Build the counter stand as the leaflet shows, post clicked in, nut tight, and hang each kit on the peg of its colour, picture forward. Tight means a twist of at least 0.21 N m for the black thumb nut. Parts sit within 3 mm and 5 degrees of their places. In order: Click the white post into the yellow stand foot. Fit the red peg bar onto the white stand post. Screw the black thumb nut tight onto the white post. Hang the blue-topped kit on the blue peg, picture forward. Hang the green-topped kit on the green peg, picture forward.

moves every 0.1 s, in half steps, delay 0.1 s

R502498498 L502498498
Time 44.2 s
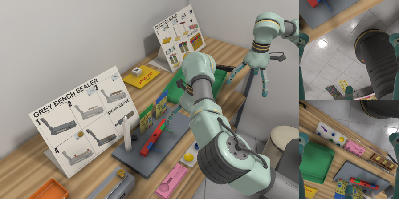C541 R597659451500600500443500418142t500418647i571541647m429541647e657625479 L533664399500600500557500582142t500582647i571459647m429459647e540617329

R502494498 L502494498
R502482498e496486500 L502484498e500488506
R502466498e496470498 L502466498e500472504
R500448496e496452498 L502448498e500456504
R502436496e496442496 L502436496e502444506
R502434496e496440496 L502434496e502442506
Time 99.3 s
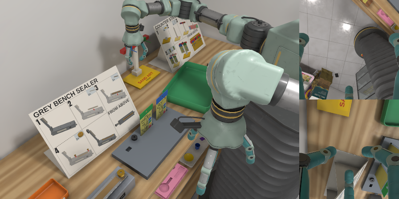C541 R478665504498600506557506418052t500466647i529517647m471517646e539616536 L534624334500600500449500586142t500582647i571459647m429459647e600578310

R509510355502528498500
R509510355502528498500t500501500i499499500m501499500
R509510355502528496500
R507514353500528498500
R507516353500528498500
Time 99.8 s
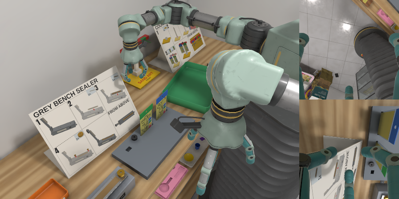C541 R479668470502600508538506408049t500468647i528516647m472516646e522616517 L534624333500600500449500586142t500582647i571459647m429459647e600578310

R505520353502528498500t500501500m501500500
R503524356502530498500
R502540364502532498500
R501564382502534498500
R502594408504536498500i499500500
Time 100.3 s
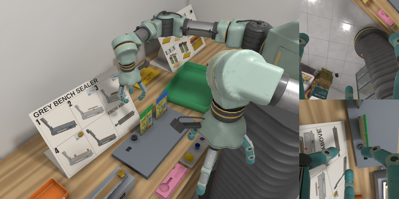C541 R479674440506600508517507402048t500469647i528516647m472516646e512622494 L534624333500600500449500586142t500582647i571459647m429459647e600578310

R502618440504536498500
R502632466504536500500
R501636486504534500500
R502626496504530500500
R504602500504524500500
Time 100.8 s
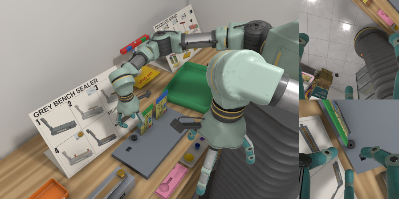C541 R478697430509599509494510401047t500469647i527516646m473516646e511635484 L534624333500600500449500586142t500582647i571459647m429459647e600578310

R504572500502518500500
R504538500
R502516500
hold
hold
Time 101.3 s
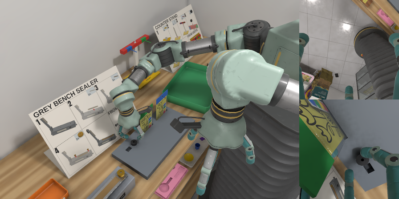C541 R479712430511599510482512402047t500469647i527516646m473516646e513644482 L535624333500600500449500586142t500582647i571459647m429459647e600578310

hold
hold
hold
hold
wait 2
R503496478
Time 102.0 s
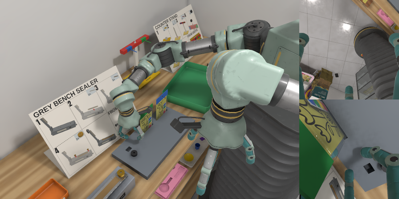C541 R478712430511599510482512402047t500469647i527516646m473516646e513644482 L535624333500600500449500586142t500582647i571459647m429459647e600578310

R503496456
R506496438
R508496431
R508496427
R508494429
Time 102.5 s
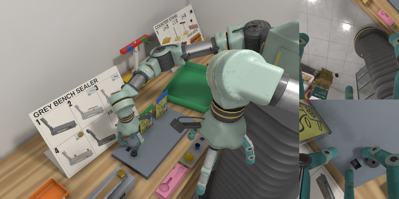C541 R479712420511599510482512402047t500469647i527516646m473516646e512644474 L534624333500600500449500586142t500582647i571459647m429459647e600578310

R506494438
R505496450
R504498468
hold
R504496496
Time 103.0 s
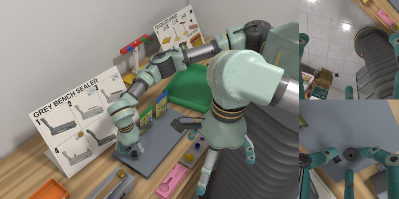C541 R479712409511599510482512402047t500469647i527516646m473516646e511644462 L535624333500600500449500586142t500582647i571459647m429459647e600578310

hold
hold
R504506502491500511500t500502500i498499500m502499500
R506516502483498519500t500506498i493496498m506496498
R508526503481498521500t500505500i496497500m504498500
R508526502487500515500t500502500i499499500m501499500
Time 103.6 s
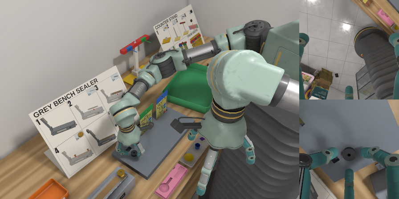C541 R479714408505600505482505402040t500472646i523514646m476514646e513648468 L535624333500600500449500586142t500582647i571459647m429459647e600578310

R506520502493500508500t500505499i494496498m506497498
R504510500t500501500i499499500m501499500
Rt500505498i494496498m506496498
Rt500499500i501501501m499501501
Rt500504499i495497499m504498499
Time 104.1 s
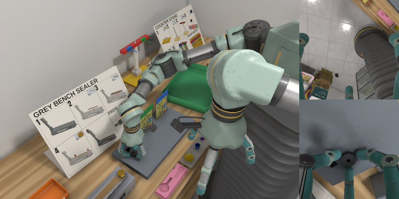C541 R480717408500600500482500402030t500477645i519511645m480511645e514650470 L535624333500600500449500586142t500582647i571459647m429459647e600578310

Rt500501502i499500502m501500502
Ri498499501
Rt500502501i498499501m501499501
Rt500505500i497498500m503498500
Rt500505500i496498500m504498500
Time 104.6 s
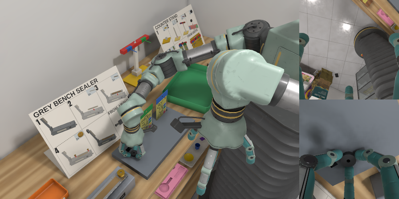C541 R480717408500600500482500402026t500479647i517510646m482511646e514650470 L535624333500600500449500586142t500582647i571459647m429459647e600578310

Rt500501500i500499500m500499500
Rt500505497i493496497m506496497
Rt500510495i487492493m512493494
Rt500514493i484490490m516491491
Rt500513494i485490491
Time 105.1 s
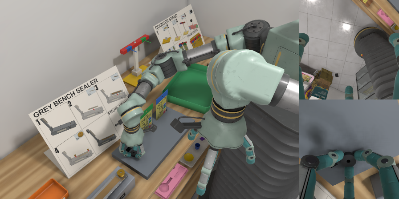C541 R480717408500600500482500402022t500481646i515510646m483510646e514650470 L535624333500600500449500586142t500582647i571459647m429459647e600578310

hold
Rm514491492
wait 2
R502468500
R502436502
R502398504
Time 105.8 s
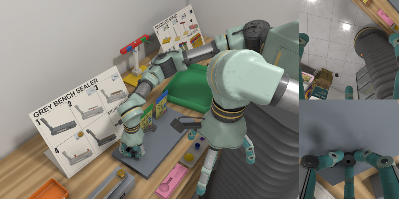C541 R480715408500600500482500402021t500481646i515509646m484510646e513648471 L535624333500600500449500586142t500582647i571459647m429459647e600578310

R503378510500498500500
R502370528500492500500
R501374550500486500500
R501386576500478500500
R502398594502474500500
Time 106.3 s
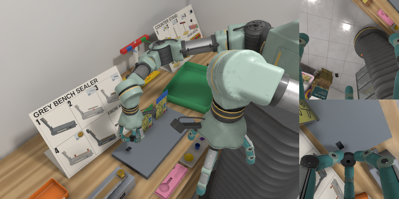C541 R480691413499600500487500401021t500481646i515509646m484510646e510634480 L535624333500600500449500586142t500582647i571459647m429459647e600578310

R501410608502470500500
R501420614502468500500
R499428620500466498500
R500434622500466498500
R500442626502466500500
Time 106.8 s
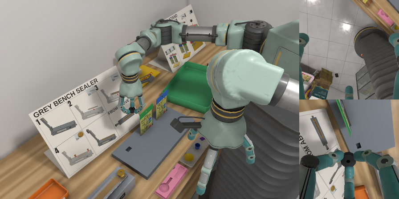C541 R479674436499600500509500400021t500481646i515509646m484510646e514622501 L535624334500600500449500586142t500582647i571459647m429459647e600578310

R500448628502464500500i487490492
R500458630502464500500
R500466632500464500500
R500474634500466500500
R500480636502466500500
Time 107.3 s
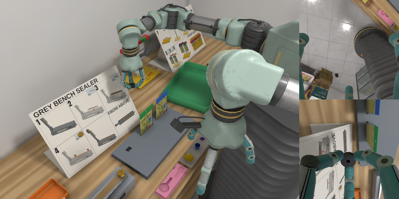C541 R478665464499600500534500406021t500481646i515509646m484510646e524616520 L535624334500600500449500586142t500582647i571459647m429459647e600578310

R501486638502466500500
R501492638502464500500
R499494638502464500500
R499494638502464500500m513491493
R499494638502466502500
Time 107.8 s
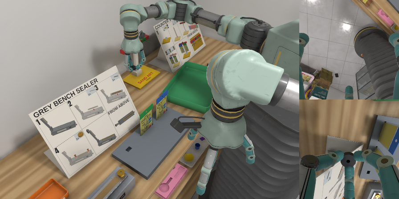C541 R478663493499600500557501418021t500481646i515509646m484510646e537615534 L535624334500600500449500586142t500582647i571459647m429459647e600578310

R501494638500466502500
R500494636500466502500
R500494636502464500500
R501494638502464500500
R501496638502464500500
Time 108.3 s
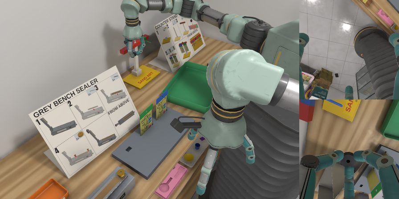C541 R477663522499600500575501434021t500481646i515509646m484509646e545615541 L535624334500600500449500586142t500582647i571459647m429459647e600578310

R501496638502466502500
R500494634502466502500
R500494626502468502500
R501494610502472500500
R501494582502478500500
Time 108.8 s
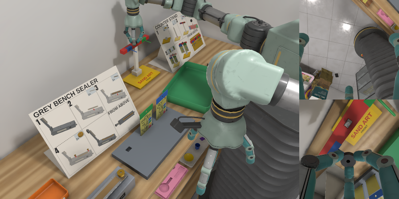C541 R476662547499600500588501452021t500481646i515509646m484509646e547615542 L535624334500600500449500586142t500582647i571459647m429459647e600578310

R501496554502486500500
R502496528502492502500
hold
hold
hold
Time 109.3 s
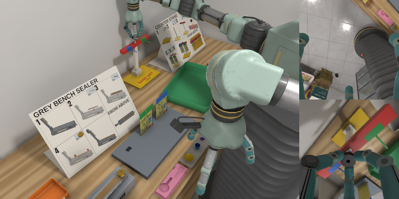C541 R476662559499600501592501461021t500481646i515509646m484509646e544615540 L534624333500600500449500586142t500582647i571459647m429459647e600578310

hold
R504498498
R504502500500500498500
R504508500
R504510500498500498500i487489492m512490493
R504512500
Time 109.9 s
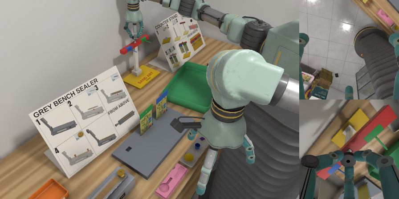C541 R476663560499600501592501461021t500481646i515509646m484509646e544615540 L535624334500600500449500586142t500582647i571459647m429459647e600578310

R504510498
R504510500
R504510498
R504508498
hold
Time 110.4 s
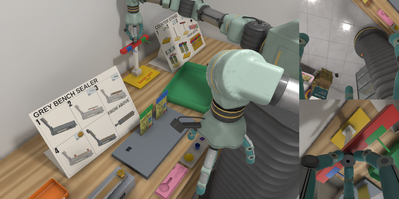C541 R476666560500600500592500461021t500481646i515508646m484509646e544615540 L535624334500600500449500586142t500582647i571459647m429459647e600578310

R504500500
hold
hold
R504498498500542500500t500515493i486489491m514490492
R504498498500584500500i485488490m515489491
R504498498500616500500t500516492
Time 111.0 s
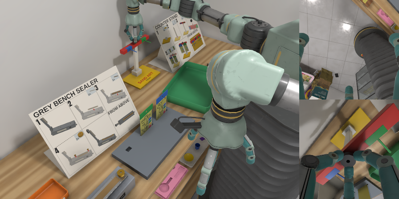C541 R476667560500600500590500457021t500481646i515508646m484509646e544616540 L535624333500600500449500586142t500582647i571459647m429459647e600578310

R504498498500626500500
R504498498500630500500
R504498498500632500500
R504498498498632500500
R504498498498630500500
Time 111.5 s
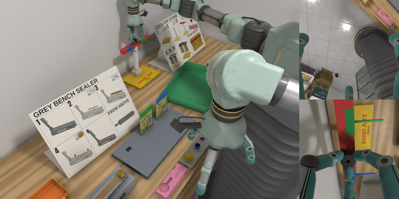C541 R476667559500600500516500401021t500481646i515508646m484509645e544616540 L534624333500600500449500586142t500582647i571459647m429459647e600578310

R504498498500630500500
R504498498500632500500
R504498498500632500500
R504498498500632500500
R504498498500632500500
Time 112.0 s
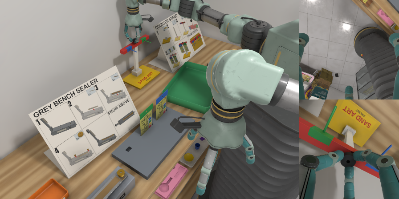C541 R476667559500600500430500429021t500481646i515508646m484509646e544616540 L534624334500600500449500586142t500582647i571459647m429459647e600578310

R506498498500632500500
R506498498498632500500
R504498498498630502500
R504498498500630500500
R504498496500624500500t500511495i488491494m511490494
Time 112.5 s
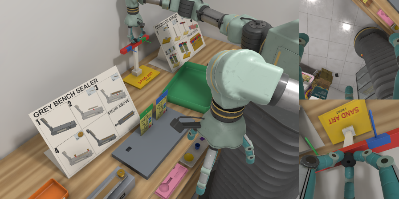C541 R476667559500600500400500506021t500481646i515509646m484510646e544616540 L534624334500600500449500586142t500582647i571459647m429459647e600578310

R506498496500590500500t500504498i496497498m504496498
R506498496500544500500t500499500i501500500m499500500
R506496498500478500500t500498500i502501500m498501500
R506494498500422500500t500499500i500499500m500499500
R504494500500386500500t500498500i500499500m499499500
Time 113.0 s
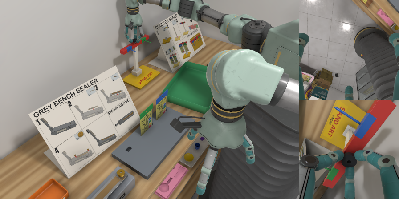C541 R476667559500600500414500551025t500480646i517511646m482512646e544616540 L535624334500600500449500586142t500582647i571459647m429459647e600578310

R504494500500370500500t500496500i503500499m497501500
R504496500500366500500t500494501i507503500m494504500
R504496498500366500500t500494500i507504500
R504498498500366500500t500496500m497502500
R504498498500366500500t500498500i502501500
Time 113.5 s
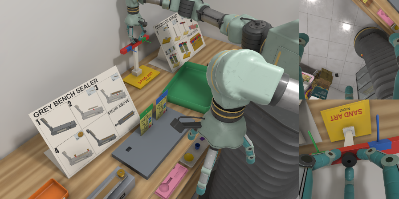C541 R476667559500600500404500471036t500474646i522513646m477514646e544616540 L535624334500600500449500586142t500582647i571459647m429459647e600578310

R504498500500366500500
R504496500500366500500
R504496498500368500500
R504496498500366500500
R504496498500366500500
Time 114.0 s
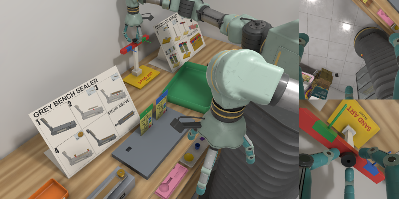C541 R476667559500600500469500405040t500472646i524514646m476514646e544616540 L535624334500600500449500586142t500582647i571459647m429459647e600578310

R504496500500366500500t500502500i498499500m501499500
R504496500500366500500t500504499i495498499m504497499
R504496498500366500500t500503500i498499500m502498500
R504498498500366500500t500502499i497499499m503498499
R504498498500374502500t500506498i492495497m508496497
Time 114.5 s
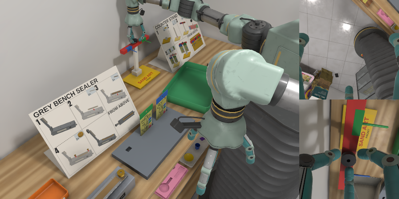C541 R476667559500600500567500426034t500475646i521512646m479512646e544616539 L534624334500600500449500586142t500582647i571459647m429459647e600578310

R504498498500410502500t500503501i497498501m503498501
R504496500500450500500
R504496498500482500500t500496501i504502502m500500502
Rm503498500
Rt500506498i494496497m505497497
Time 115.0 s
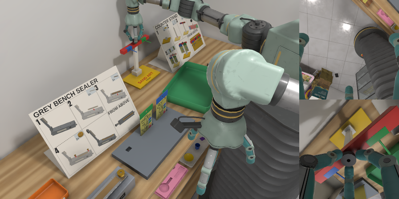C541 R476667559500600500594500467028t500477647i519511647m482510647e544616540 L535624334500600500449500586142t500582647i571459647m429459647e600578310

R504496500t500512497i487492495m510494495
Rt500516494i482489491m514492492
Ri483490491m515492492
Rt500513494m515491491
Rm516491491
Rt500513494i483489491
Ri483489490
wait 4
R506494498
hold
hold
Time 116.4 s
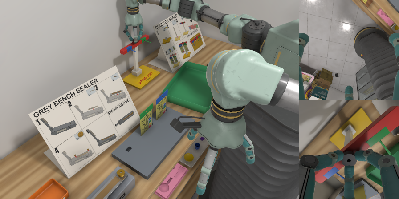C541 R476667559500600500594500467022t500480646i516510646m485509645e544616540 L534624334500600500449500586142t500582647i571459647m429459647e600578310

hold
R506494498500542500500
R506496498500584500500
R506496498500618500500
R506496498500630500500
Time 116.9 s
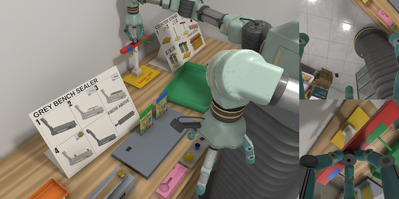C541 R476667559500600500582500443022t500480646i517510646m486509645e544616540 L534624334500600500449500586142t500582647i571459647m429459647e600578310

R506494498500634500500t500514493i482491490
R506494498500634500500
R508494498500634500500
R508494498500634500500
R508494498500634500500
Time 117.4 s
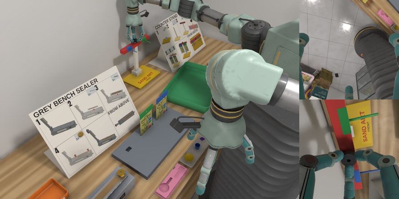C541 R476667559500600500511500401021t500480646i516510646m486509645e544616540 L534624334500600500449500586142t500582647i571459647m429459647e601578310

R508496498500634500500
R508496498500634500500
R508496496500634500500
R508496496500634500500
R508496496500634500500
